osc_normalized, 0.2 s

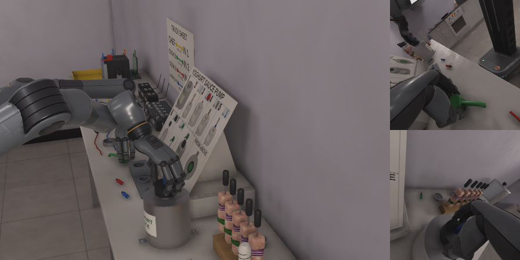R 605 -35 977, 0 1 -100, 62 -78 0, 55, tips 18 12 124, 27 84 125, 6 83 125, -15 76 121. L 542 487 841, 0 0 -100, 8 100 0, 26, tips 17 -24 123, 25 -67 125, 6 -66 125, -14 -59 121. Camera 418 -1247 1600, 20 91 -36, 97 -23 -3

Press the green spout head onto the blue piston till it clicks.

[0.005, -0.005, -0.001, -0.003, 0.000, 0.625, -0.39, -0.002, -0.046, 0.000, 0.004, 0.026, 0.000, 0.000, 0.030, -0.003, -0.007, 0.052, 0.000, 0.000, 0.001, 0.000, 0.000, 0.000, -0.001, 0.77, 0.006, -0.007, -0.013, -0.006, 0.006, -0.011, 0.000, 0.008, -0.003, 0.000, 0.000, 0.000]
